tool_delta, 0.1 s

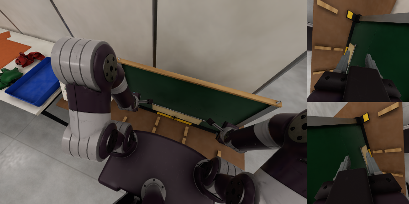R 357 614 189, 31 85 43, -43 53 -73, 50. L -94 613 362, 6 85 52, 16 -52 84, 50. Base. Camera 1686, 0 86 50, 100 0 0

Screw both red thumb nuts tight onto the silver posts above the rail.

R495503503500497502500 L495496503500497498500 B500500500
